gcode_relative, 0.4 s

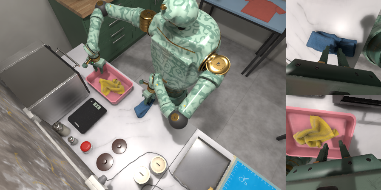R 433 -354 137, 2 -1 -100, 42 -91 2, 35. L 318 15 42, 32 1 -95, -95 -1 -32, 26. Base. Camera 683 367 1026, -33 -36 -87, -74 68 0

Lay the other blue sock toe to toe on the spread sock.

T2 G91 G1 X4.7 Y-0.6 Z37.3 A-0.3 B13.1 C0.1 S26.4
